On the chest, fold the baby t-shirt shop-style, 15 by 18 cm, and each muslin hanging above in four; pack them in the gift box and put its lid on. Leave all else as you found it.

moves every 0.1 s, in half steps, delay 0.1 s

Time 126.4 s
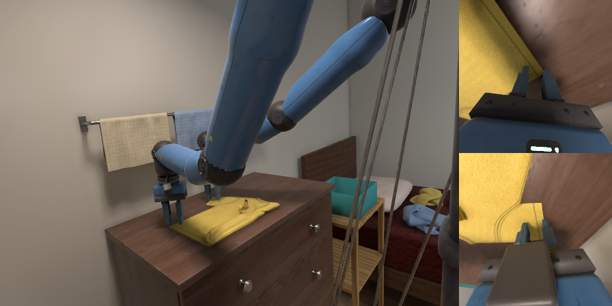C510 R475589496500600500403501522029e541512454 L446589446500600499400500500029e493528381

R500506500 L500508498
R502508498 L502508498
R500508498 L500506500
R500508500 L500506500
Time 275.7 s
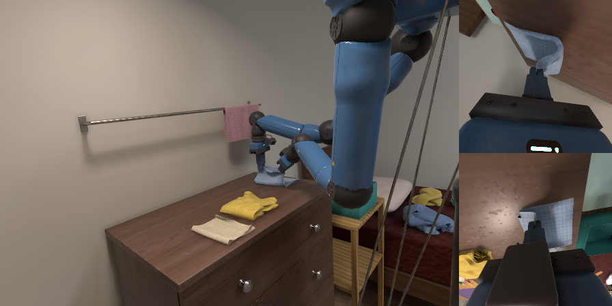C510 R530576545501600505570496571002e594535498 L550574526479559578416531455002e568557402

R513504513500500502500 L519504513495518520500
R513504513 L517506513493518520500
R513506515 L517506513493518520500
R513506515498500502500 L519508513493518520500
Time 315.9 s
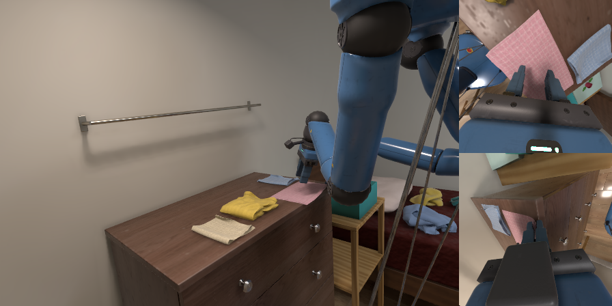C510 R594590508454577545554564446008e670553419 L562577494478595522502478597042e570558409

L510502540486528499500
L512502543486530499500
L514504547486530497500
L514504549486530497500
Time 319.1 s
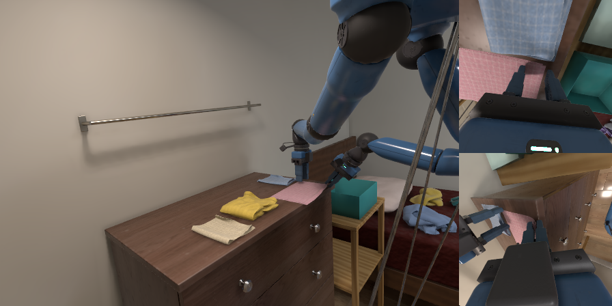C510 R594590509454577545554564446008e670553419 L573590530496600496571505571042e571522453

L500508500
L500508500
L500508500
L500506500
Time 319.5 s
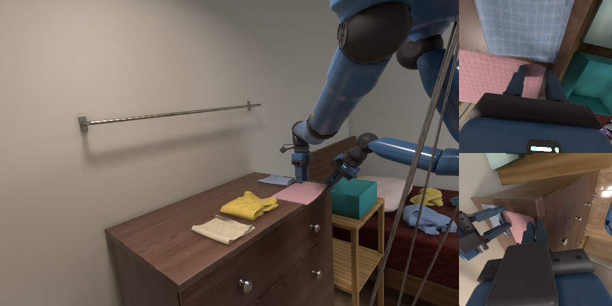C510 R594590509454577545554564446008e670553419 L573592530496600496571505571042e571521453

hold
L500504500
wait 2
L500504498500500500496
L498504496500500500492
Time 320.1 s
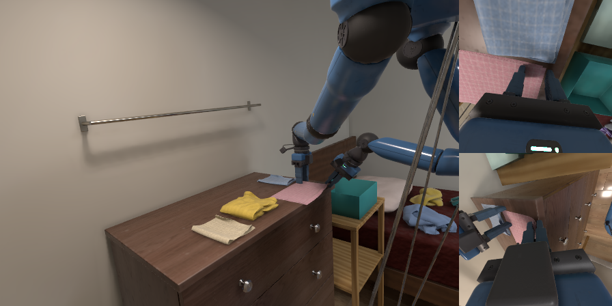C510 R594590508454576545554564446008e670553419 L573592530497600496571505571042e571521453

L496504496
L496504494498500500488
L494504492
L494504492498500502494
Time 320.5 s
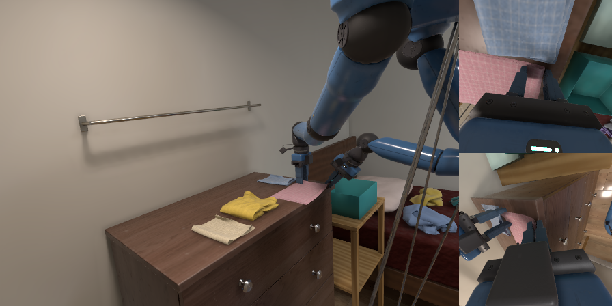C510 R594590509454577545554564446008e670553419 L573592530497600497571505571030e571522452

L494504494
L496504494498500500497
L494504494
L494504494498498502495
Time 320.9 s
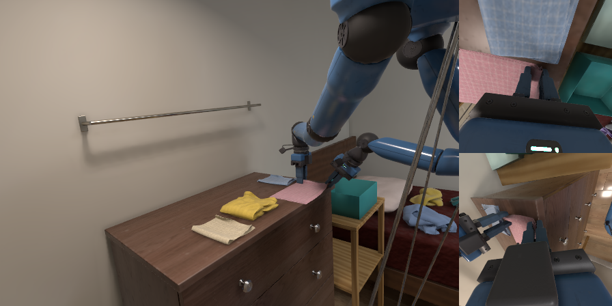C510 R594590508454576545554564446008e670553419 L572592529496600496571505571021e571523452

L494504494
L496504494498500500496
L496504494
L496504494498500502497
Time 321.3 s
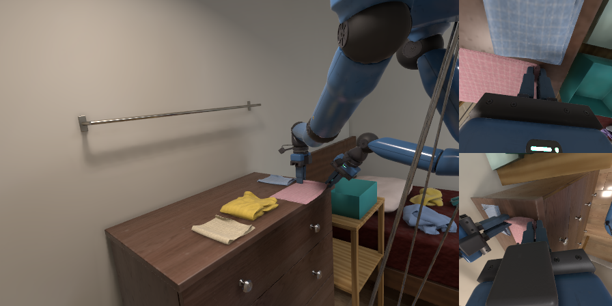C510 R594590508454576545554564446008e670553419 L571592528496600495570507571012e570524451

L494504494
L496504494498500502496
L496504494
L496504496498500500495
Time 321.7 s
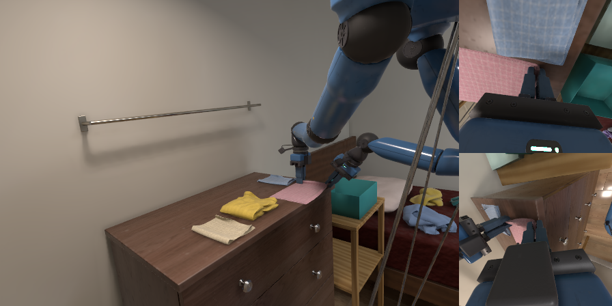C510 R594590508454576545554564446008e670553419 L570592527494600494570508571010e571524451

L496504496496500502500
hold
hold
hold
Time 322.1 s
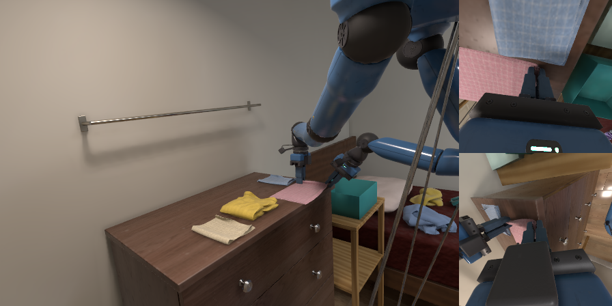C510 R594590508454576545554564446008e670553419 L570592527493600493570510571009e571523452

hold
L496500498494500504510
L496496496490500508511
L496496494492500508500
L496496496
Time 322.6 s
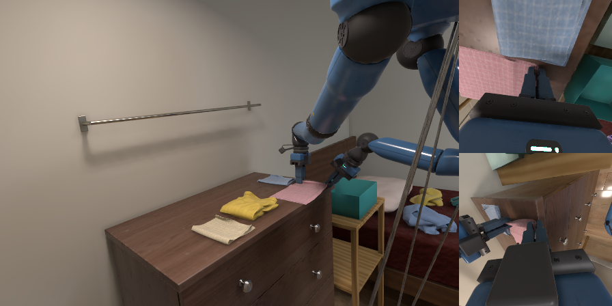C510 R594590508454576545554564446008e670553419 L569592526490599489570515570009e571520454

L498500498502500498500
L500504498508500494500
L500504498510500492500
L498506498508500492495
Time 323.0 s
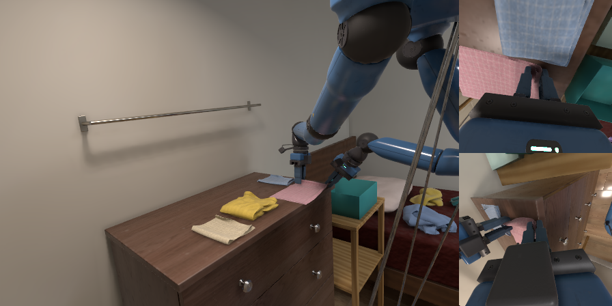C510 R594590509454577545554564446008e670553419 L569592526491599491570513570020e571523452

L496506498
L496506496500500500490
L494504494496500502500
L492504492496500502492
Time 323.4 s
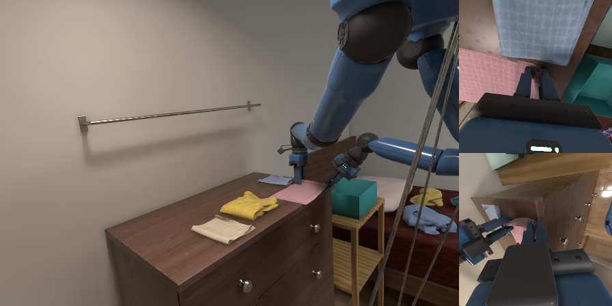C510 R594590508454576545554564446008e670553419 L569592526495600495570508571017e570527449

L492504494498500502495
L494504494498500502500
hold
hold
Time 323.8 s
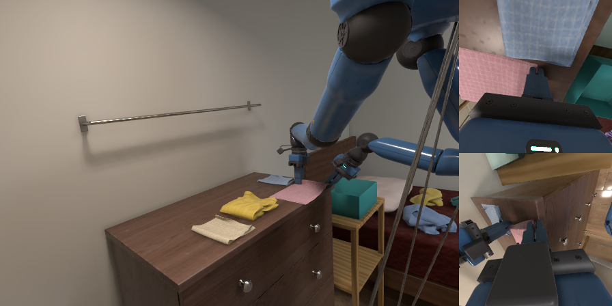C510 R594590508454576545554564446008e670553419 L568592525493600493570510570003e570527449

hold
R500496500504496498500 L498500498
R498492498506490496500 L496494496
R498488496510486494500 L496490496
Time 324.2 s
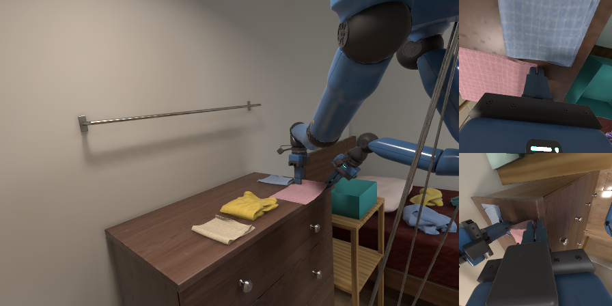C510 R594590509454576546555565448008e670553419 L568592524493599493570510570003e570527449

R496486494514484493500 L496488496502500502500
R494484492516482491500 L496486494
R494482492518480491500 L496486494502500502500
R494482492520478489500 L494484496504500502500
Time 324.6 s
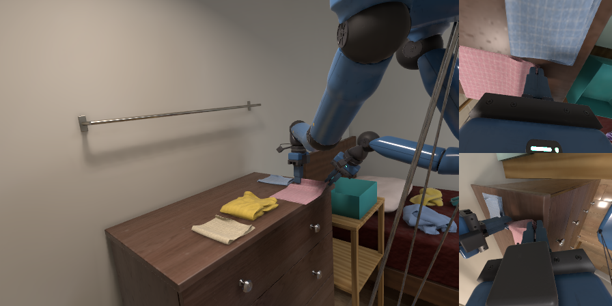C510 R593587507453574547565566461008e672553419 L567589523492599493570510571003e569529447

R492482492520478489500 L492486492504500502500
R490484490520478489500 L492486492
R489484488520478489500 L492486492502500502500
R489484488520478489500 L492488492
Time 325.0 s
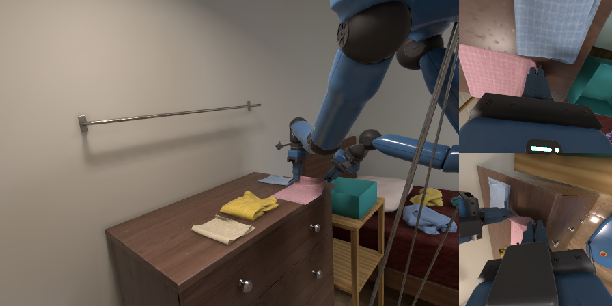C510 R591583506450571550575564483008e676551420 L565586522491600496570509571003e569533445

R489484488517478487500 L492488490502500502500
R487484489517478487500 L492486490
R485486487520478489500 L490488490502500500500
R485488487520478489500 L490488490502500500500
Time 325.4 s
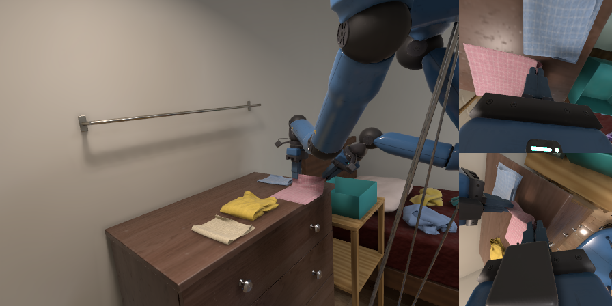C510 R589580503448569551581558505008e680551422 L563583520490599498570509571003e568535442

R485486487517480487500 L490490490502500502500
R487488485517480487500 L487492489502500502500
R485488485519478487500 L487492489502500500500
R485490485517478487500 L489490488502500500500
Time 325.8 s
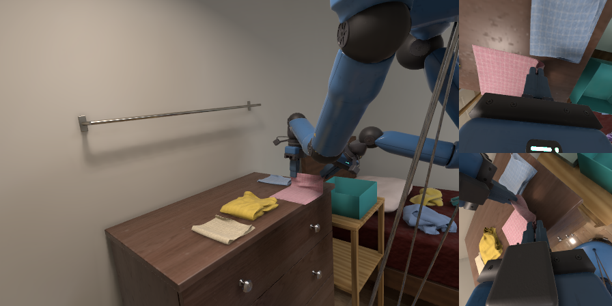C510 R585577500446566552584548527008e684550427 L561581518489599499570508571003e567538440

R483492485517480487500 L489492486502500502500
R483492483517480487500 L487494487502500502500
R483492483517480485500 L487494489502500500500
R483494483517480485500 L487494489
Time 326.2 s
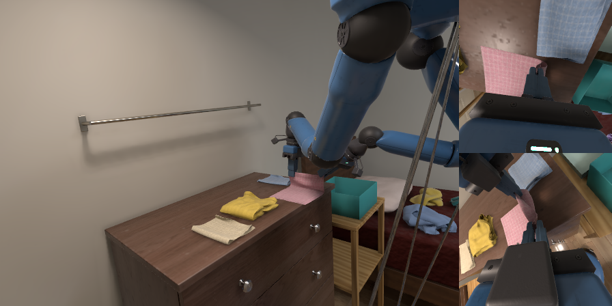C510 R582575496444564552582534546008e687551433 L558579515489599501570507571003e566541437

R483494483517478487500 L485496487502500500500
R483496483515478485500 L485496487
R483496483515480485500 L487496487
R483498483517480485500 L487498487
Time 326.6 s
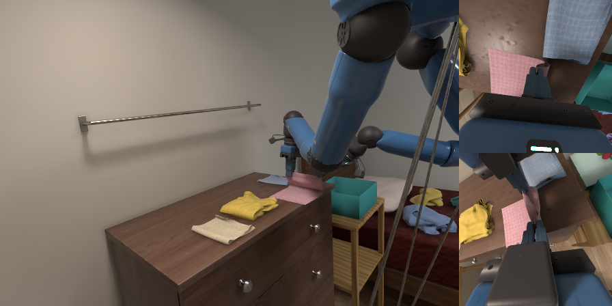C510 R578574493443563552576518563008e687552440 L555578512489599503570506571003e565543434

R483500483517480485500 L487498487502500498500
R481500483515480485500 L487500489
R483502483515480485500 L485502487
R483502483515480485500 L485502487
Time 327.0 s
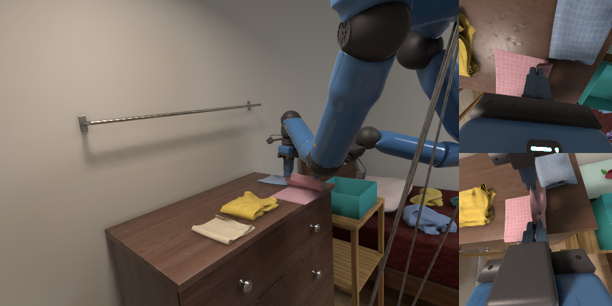C510 R574574489442563551566501575007e685553445 L552578509490599504570505571003e564545432

R483502481515478485500 L487502487502500500500
R483504483515478483500 L487502487
R483506483513480483500 L487504487500500498500
R483506483513480485500 L487504489
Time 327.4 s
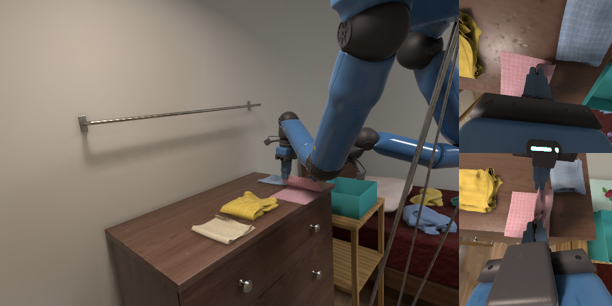C510 R571574485441564549552484584007e683555449 L549579506490599505570504571003e563547429

R485508485513478485500 L487504489
R485508485513478483500 L487506489500500498500
R485508485513478483500 L489508488
R485510485513478483500 L489508488
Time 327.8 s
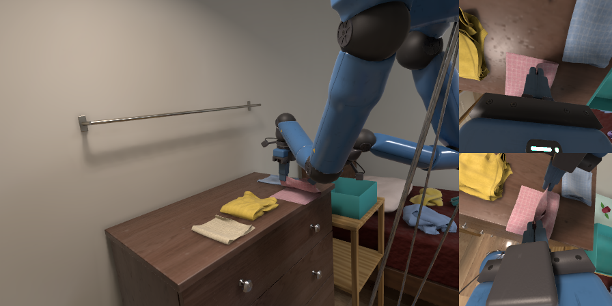C510 R567576481441566547535469588006e679557452 L547580504491600504570503571003e561548427

R485512485513478483500 L490508490500500498500
R485510487513478485500 L490508490
R487512487513478485500 L490510490500500498500
R487514487513478483500 L490510490500500498500
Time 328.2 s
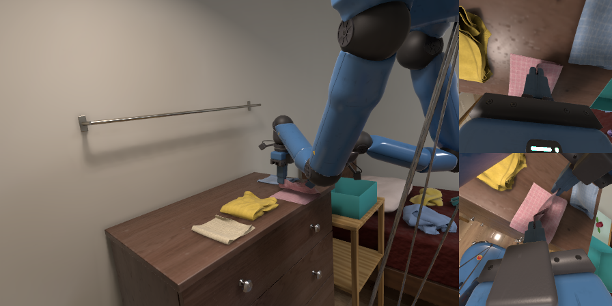C510 R564578478442568544516456589002e675558453 L544582501493600504570502571003e560550424

R489514486513478483500 L490510490500500498500
R489514488511476483500 L492510492500500498500
R489514488511476483500 L494512492500500498500
R491514488511476485500 L492512492500500498500
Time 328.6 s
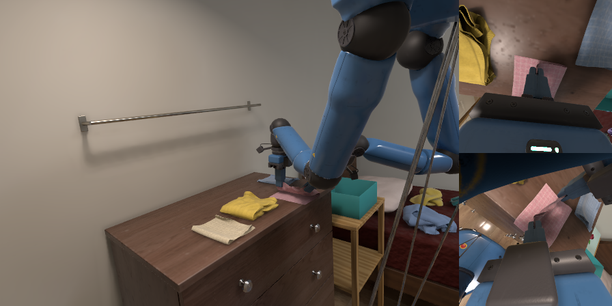C510 R561582475443571541494447584002e672559453 L542584499495600504570501571003e559551422

R493516488511476485500 L492512494500500498500
R494516490511476483500 L492512496498500498500
R494514490511476483500 L494512496
R496514490509480488500 L494508498500500498500
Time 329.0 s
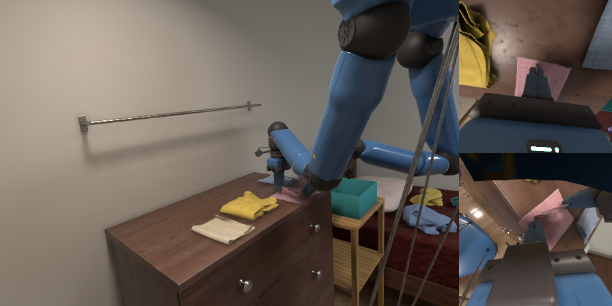C510 R559585474444574538473441576003e669560453 L541587497497600502570501571003e558551421

R498512492508482490500 L496508500
R498510494506484490500 L496506502
R500508494504488492500 L496504502
hold
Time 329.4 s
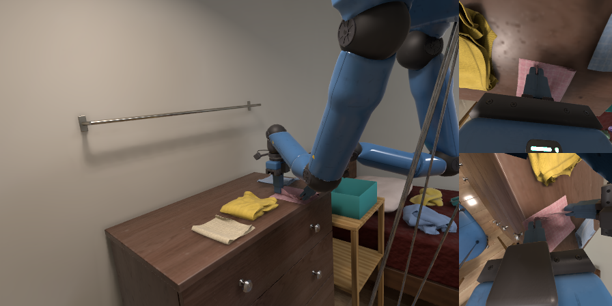C510 R558588473446576536458438567003e668561453 L540589497498600502571500571003e558552420

hold
hold
hold
R504500494
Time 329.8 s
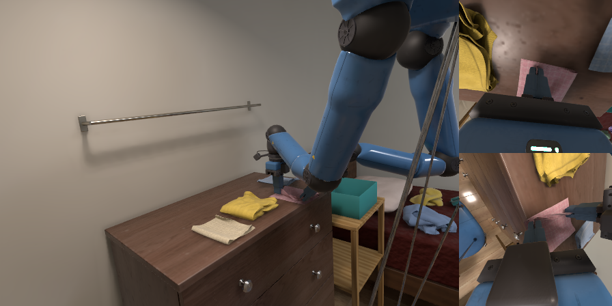C510 R558588472446576536456438565003e667561453 L540590496498600502571500571003e558552420

R508500492
R508500492
R508500492 L498498504502500500506
R506502492 L496498504
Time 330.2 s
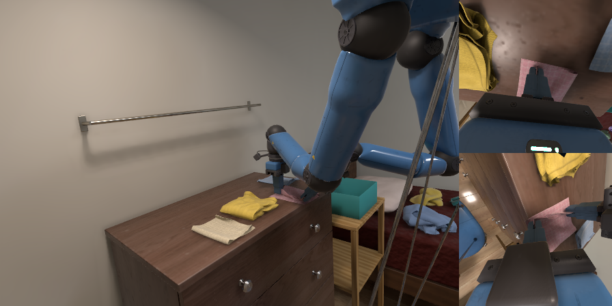C510 R558589472446576536456438565003e668561454 L540590496498600502571500571003e558552420

L494498504502498500512
R504500494 L494498502
L494498498500500502514
L496500494500500502500
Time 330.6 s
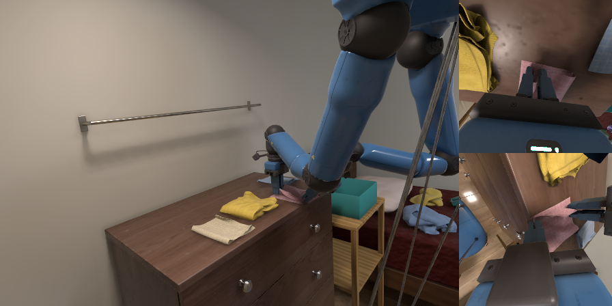C510 R559589471446577535455439565002e669560454 L539590497498600502570500571021e557552420

L496500494500500500505
L494500494
L494500492
L494500492
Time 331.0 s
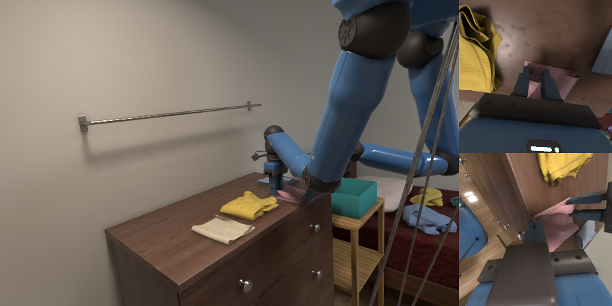C510 R559589471446577535455439565002e669560454 L538590495498600502570500571026e557552419

L492500492
L492500492
L492502490
L492500490
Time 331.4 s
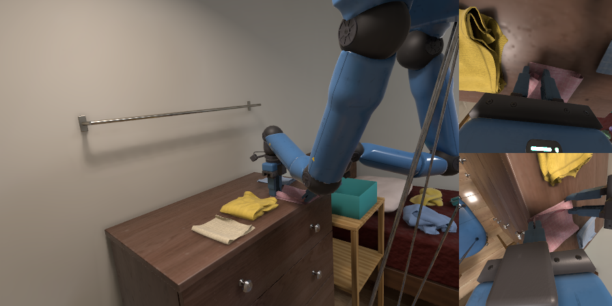C510 R559589471446577535455439565002e669560454 L536590494498600502571500571026e557553418

L492500490
L490500490
L490500490
L492500490
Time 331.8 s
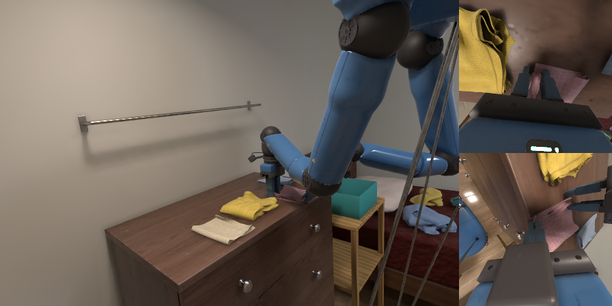C510 R559589471446577535455439565002e669560454 L534590491498600502570500571026e556554417

L492502490
L490502490
R500500500500500500507 L490500490
L492500490
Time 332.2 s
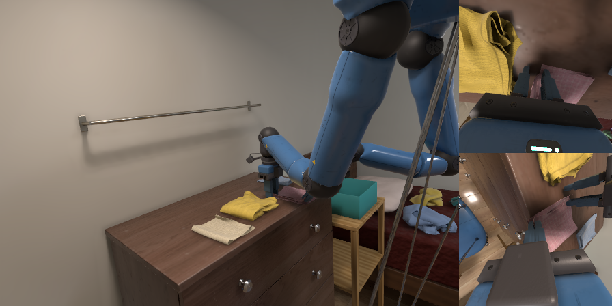C510 R559589471446577535455439565002e669560454 L532590489498600502570500571026e556554415

R500498500500500500512 L494498492
R500496500 L494494494502500502500
R500494500500500500506 L496490496
R502494500 L498482496504500504500
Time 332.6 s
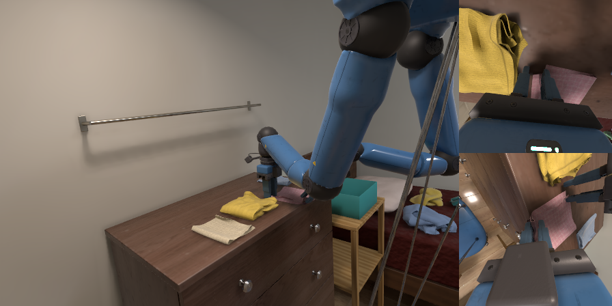C510 R559588471446577535455439565020e669560454 L530590488497600503571500571026e555555414

R502494500 L498474498506500506500
R502492498500500498500 L498474498504500506500
R504490498500500496500 L498474498504500506500
R508486496498500496500 L498480500504500504500
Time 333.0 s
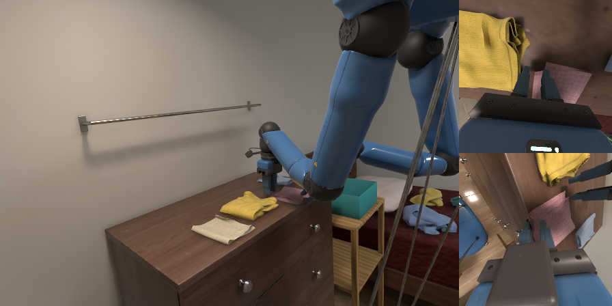C510 R559587470447577535455439565021e668560454 L530584487493600506571500571026e556555413

R512484495498500494500 L500486500502500502500
R512484495498500492500
R510484496496500492500
R508488496
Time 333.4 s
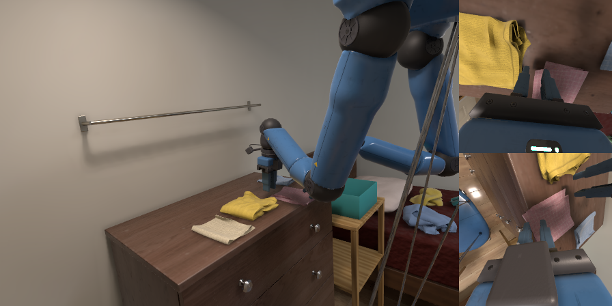C510 R562583470451580533452443566021e667561454 L530582487492599508570500571026e556555412

R506492498500502496500
hold
R500498500500500500500
hold
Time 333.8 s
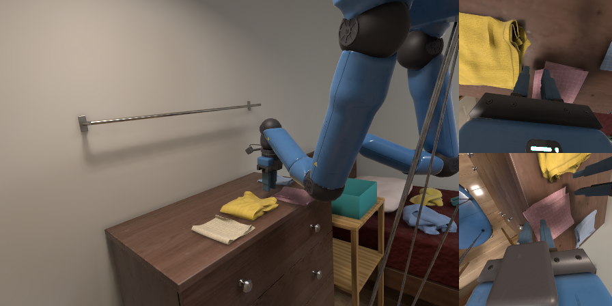C510 R563582469453582533451445567021e666561454 L530582487492599508570500571026e556555413

hold
hold
L504502498500500496505
L508504498500500494510
L512508497500500490500
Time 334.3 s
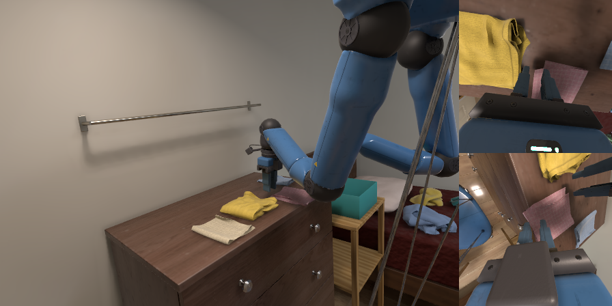C510 R563582469453582533451444567021e666561454 L530582487494599508571499571026e556555412

L514510495497500488500
L514512495497500488500
L514514497499500488500
L510512498500500490500
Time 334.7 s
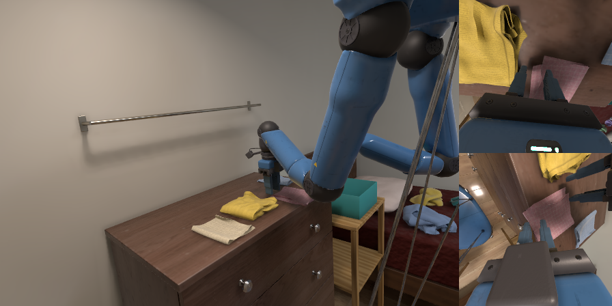C510 R563582469453582533451444567021e666561454 L533585486502600507570494571036e556556412

L506510498498500494500
L504510498
L502512500
L500512500
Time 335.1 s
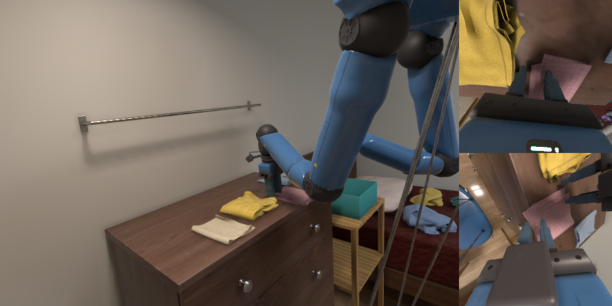C510 R563582469453582533451444567021e666561454 L535587486506600506570492571036e555556412

L500512500
L500512500
L500512500
L500510498
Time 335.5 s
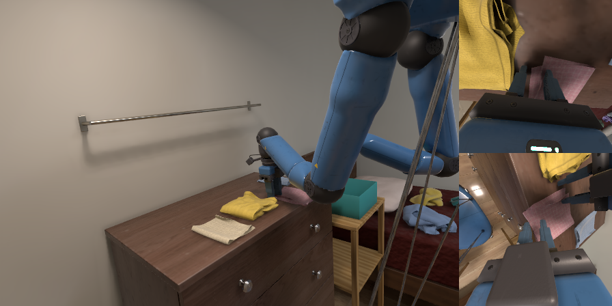C510 R563582469453582533451444567021e666561454 L535590486506600506570492571036e556556411

L500508498
L500506500
L500504500
hold
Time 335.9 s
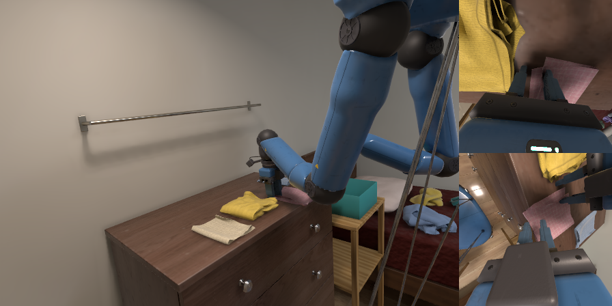C510 R563582469453582533451444567021e666561454 L535592486506600506570492571036e556556410

hold
L502504502500500498495
L504504504500500498491
L504504506
R500500500 L506504506502502498486
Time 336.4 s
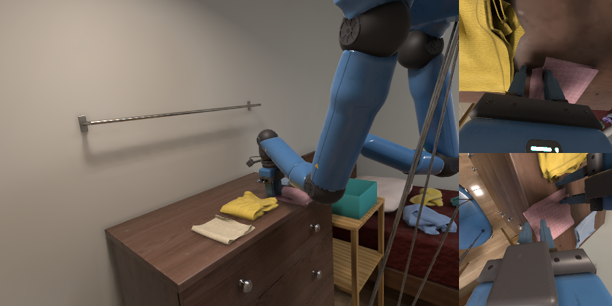C510 R563582469453582533451444567021e666561454 L535592486506600505570492571037e556556411

L508504508
L506504506502500498494
L506504506
L504504502502500498496
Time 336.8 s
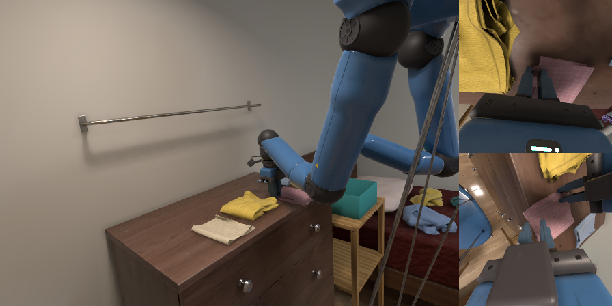C510 R563582469453582533451444567021e666561454 L536592487507600507570490571017e556556411

L504504504
L504504504500500498496
L504504504502500498500
L504504504502500496497
